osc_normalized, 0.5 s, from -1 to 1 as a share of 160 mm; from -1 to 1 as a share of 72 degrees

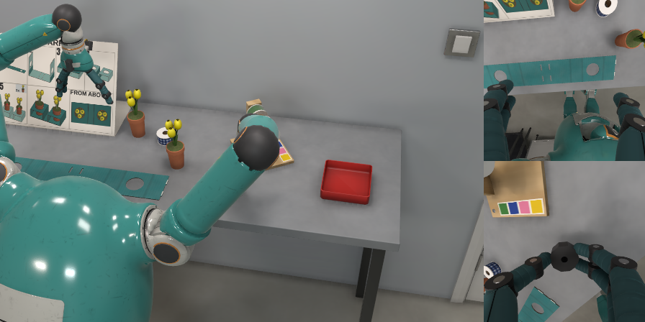R 444 -279 92, 27 23 -93, -72 -59 -36, 27, tips 0 -25 145, 12 20 146, -12 20 146. L 408 163 289, 0 0 -100, 0 -100 0, 126, tips 0 75 145, 12 -74 147, -12 -74 147. Base. Camera -768 -719 1272, 70 25 -66, 32 -95 -2

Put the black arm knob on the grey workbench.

[-0.103, 0.183, -0.224, -0.145, 0.174, 0.002, 0.80, 0.000, 0.000, 0.000, 0.000, 0.000, 0.000, 0.000, 0.000, 0.000, 0.000, 0.000, 0.000, 0.000, 0.000, 0.000, -1.00, 0.000, 0.000, 0.000, 0.000, 0.000, 0.000, 0.000, 0.000, 0.000, 0.000, 0.000, 0.000]
